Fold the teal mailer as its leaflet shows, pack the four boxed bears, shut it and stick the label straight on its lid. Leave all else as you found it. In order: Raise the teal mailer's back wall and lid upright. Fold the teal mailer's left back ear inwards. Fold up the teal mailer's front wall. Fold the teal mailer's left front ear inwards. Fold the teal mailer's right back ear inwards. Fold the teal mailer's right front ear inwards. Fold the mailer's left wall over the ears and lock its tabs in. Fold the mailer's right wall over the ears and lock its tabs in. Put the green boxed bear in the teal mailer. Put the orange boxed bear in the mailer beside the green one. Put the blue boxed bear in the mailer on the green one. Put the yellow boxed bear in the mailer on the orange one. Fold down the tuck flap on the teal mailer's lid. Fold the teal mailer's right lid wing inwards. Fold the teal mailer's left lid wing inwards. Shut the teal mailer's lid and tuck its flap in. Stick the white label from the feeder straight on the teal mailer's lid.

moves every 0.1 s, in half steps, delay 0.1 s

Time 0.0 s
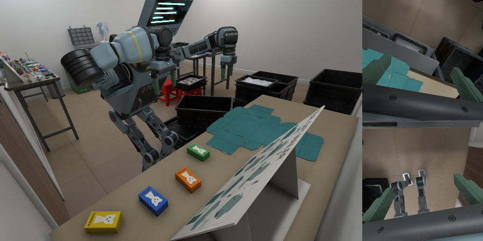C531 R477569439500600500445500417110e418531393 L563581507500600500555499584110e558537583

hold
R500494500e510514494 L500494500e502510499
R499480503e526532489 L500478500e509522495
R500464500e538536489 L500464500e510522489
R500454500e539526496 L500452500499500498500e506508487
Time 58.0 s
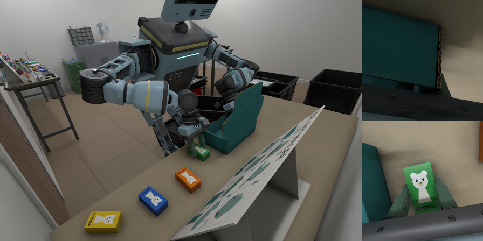C531 R510615384519597482430500428043e425546391 L570616429540581458572500569026e595574512

hold
hold
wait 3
R499444498 L495466507
R503390501 L488432514e513460490
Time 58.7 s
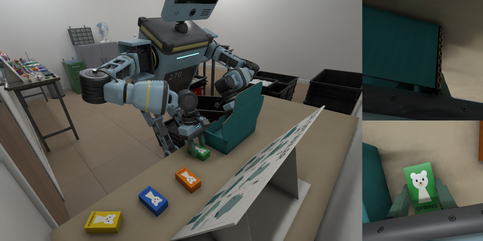C531 R510614384518597483430500428043e424544392 L570616430540581458572500569026e596573512

R520378511500502500500 L484414516e515438486
R546404527 L491424524498498504512e520440498
R577444548500502500500 L528446544490486527500e545472553
R598486568500504500500 L567474570483472550500
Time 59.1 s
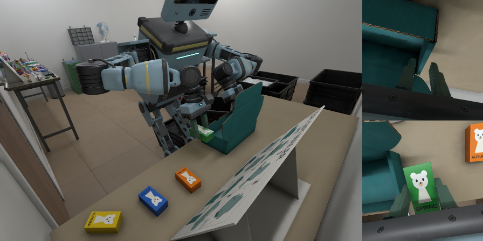C531 R520590390518597482429501429043e434536390 L569598436536583456569508572038e602562516

R608502581e622488498 L583482581477468560500
R605506584e626486509 L585482582477466560500
R601506582499502498500 L580480574482466560500
R598510580 L577480564485466562500
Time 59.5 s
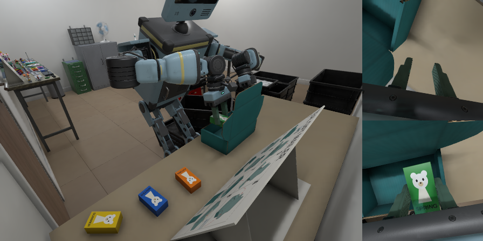C531 R540591406518597482428500430043e461534392 L585594452513585449541542581038e613566549

R581530566500502500500 L571482549492470565500
R562552550 L569478534499470566500
R532576527 L563476521504472567500
R509584507 L556478513509474567500
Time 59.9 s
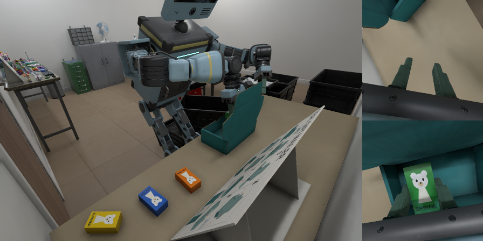C531 R557602419517597481427499432043e478540397 L603589462480581445490554584038e614566566

R497576499 L554478510512476567500
R497556499 L553476508511476566500
R499532498 L556474509509476567500
R500510500500500500513 L556474509510476568500
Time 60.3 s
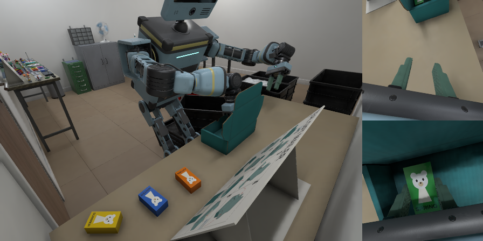C531 R557614419517597481427500431043e479547397 L615583464451567445451531581038e614566563

L558474508512476567500
R500494500 L556476504510478561500
R499464498e497474495 L533486501506486538500
R499432498
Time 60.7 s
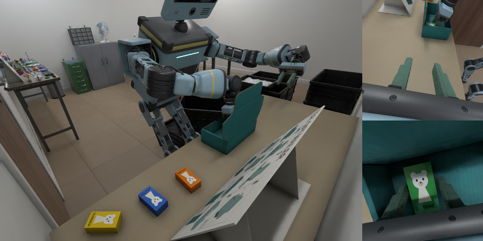C531 R557613419517597481427500431056e479545397 L626579465436548440432501574038e614567557

R500416500 L498498501
R494420494
R454448462500502500500
R415472430
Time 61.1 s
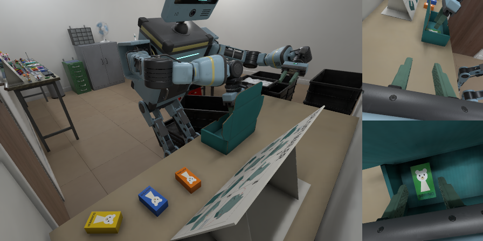C531 R555596418518597481427500431056e473537395 L626578465435547440432500573038e614567557

R394482414500502500500
R394484414500502500500e376494478 L499500498
R396486413501504502500e377496489
R398490409501504502500e383500499
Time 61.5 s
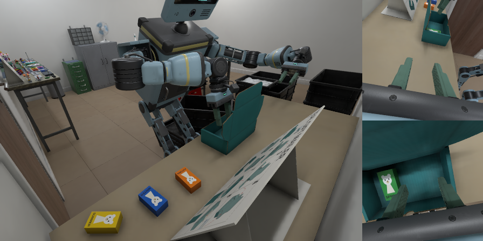C531 R529592397518597481426500433056e445536390 L626579465435547440432500573038e614568557

R402500404e390508506
R408510399498504501500e405512512
R415520395e423512515
R422524390500504500500
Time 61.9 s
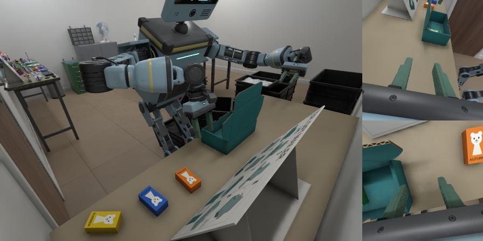C531 R511593378517597480424500435056e423538392 L626579465435547440432500573038e614567557

R425530391500506500500
R428530396499506503500
R456516437
R486506480
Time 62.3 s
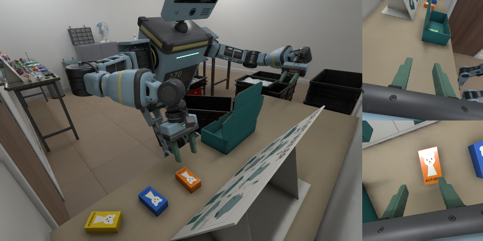C531 R495599355516597480422500438056e415541394 L626579465435547440432500573038e614567557

hold
hold
hold
hold
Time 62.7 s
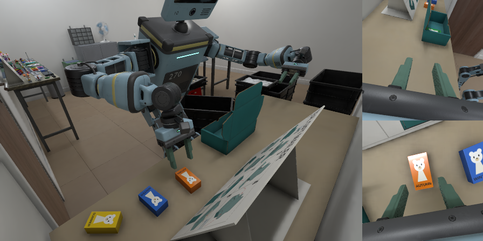C531 R495599354516597480422500437056e415541394 L626578465435547440432500573038e614567557

R512536493
R521572485
R522578482
R516562484e525514492
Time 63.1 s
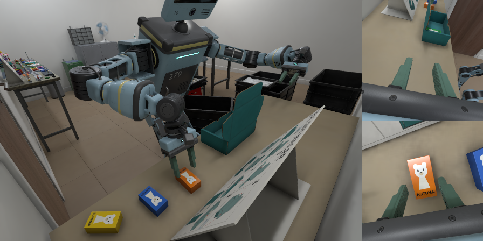C531 R499613351516597480422500438056e420545393 L626579465435547440432500573038e614567557

R507534491
hold
hold
R500500500500502500496
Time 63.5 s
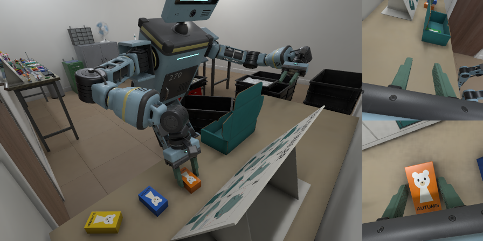C531 R499615350516597480422500438056e422545392 L626578465435547440432500573038e614568557

hold
R500500500500500500496
hold
R500500500500500500496
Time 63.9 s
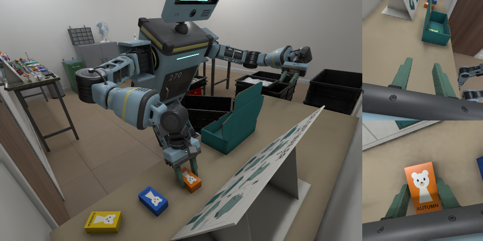C531 R499615350516597480421500438044e422545392 L626578465435547440432500573038e614568557

hold
R500500500500500500496
hold
R500500500500500500496
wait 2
R500440500
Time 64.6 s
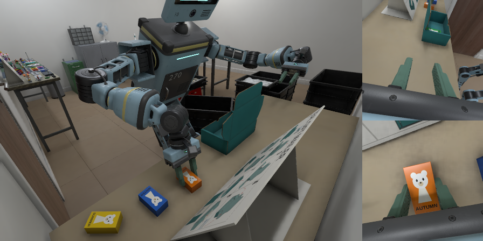C531 R499615350516597480421500438043e422545392 L626579465435547440432500573038e614568557

R506382506
R526378533500498500500
R548410567500496500500
R564450597500496500500e531476493
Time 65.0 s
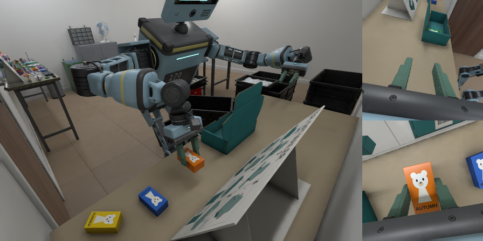C531 R506591361517596480423500437043e422539392 L626578465435547440432500573038e614568557

R569482617502494499500e542482492
R567498626502494499500e546488492
R567502626502494499500e562492491
R581504615502494499500e588492492
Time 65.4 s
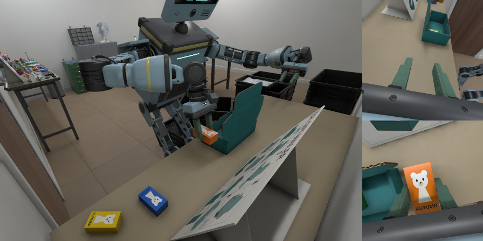C531 R519590384517597480425500434043e433535390 L626578465435547440432500573038e614567557

R596512601e609496496
R596526581500496500500e613506503
R585544562e598514510
R549572536
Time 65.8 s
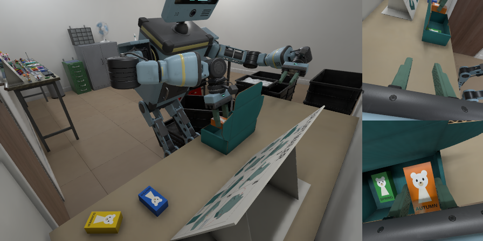C531 R539596403517597481427499432043e457536391 L626579465435547440432500573038e614567557

R517586513
R498588501
R498564497
R497536499
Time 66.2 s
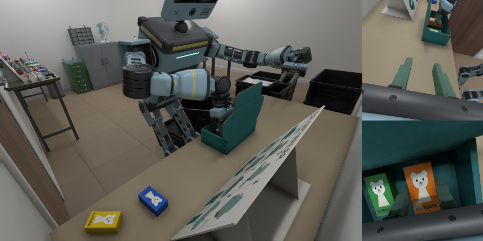C531 R542613404518597481427500432043e460545391 L626579465435547440432500573038e614567557

R498510501500498500513
hold
hold
hold
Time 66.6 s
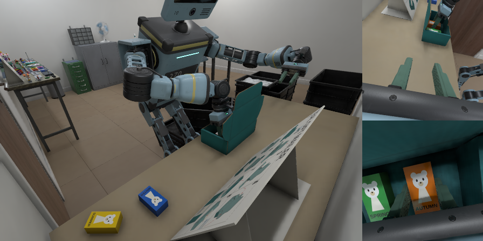C531 R542614405518597481427500431043e460546391 L626578465435547440432500573038e614567557

hold
hold
R500494500
R502466499
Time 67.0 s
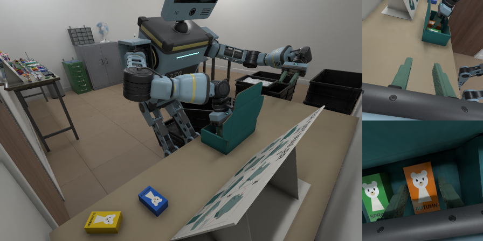C531 R542614405518597481427500431056e460545391 L626579465435547440432500573038e614567557

R501434497
R499420498
R491422493
R450440462e439470492
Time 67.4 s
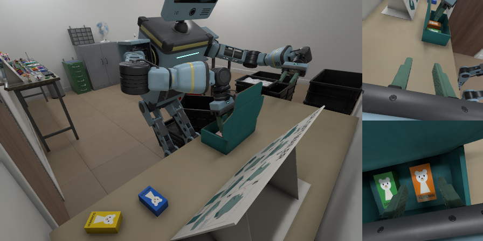C531 R541598404518597481428500431056e458538391 L626578465435547440432500573038e614567557

R405460428500498500500e387482490
R385480407500496500500e366496497
R389490398500496500500e372504508
R399510390501494502500e392514514
